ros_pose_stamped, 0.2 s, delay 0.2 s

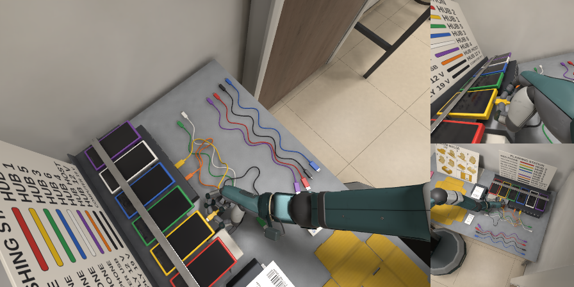R 548 553 114, 4 86 -50, 100 -7 -5, 1, tips 15 35 106, 18 58 109, 7 45 63. Base. Camera 521 519 719, 27 -15 -95, -62 -79 -5
pose: {position: {x: 0.5475, y: 0.5530, z: 0.1143}, orientation: {x: -0.644, y: -0.580, z: -0.349, w: 0.356}}
gripper: {position: 0.0013}
thumb: {thumb_x: 0.0153, thumb_y: 0.0352, thumb_z: 0.1063}
index: {index_x: 0.0182, index_y: 0.0579, index_z: 0.1085}
middle: {middle_x: 0.0067, middle_y: 0.0452, middle_z: 0.0627}
base: {forward: 0.0000, left: 0.0000, turn_left: 0.000}

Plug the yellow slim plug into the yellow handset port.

pose: {position: {x: 0.5471, y: 0.5569, z: 0.1164}, orientation: {x: -0.644, y: -0.580, z: -0.350, w: 0.356}}
gripper: {position: 0.0003}
thumb: {thumb_x: 0.0195, thumb_y: 0.0538, thumb_z: 0.0956}
index: {index_x: 0.0226, index_y: 0.0398, index_z: 0.0955}
middle: {middle_x: 0.0067, middle_y: 0.0452, middle_z: 0.0628}
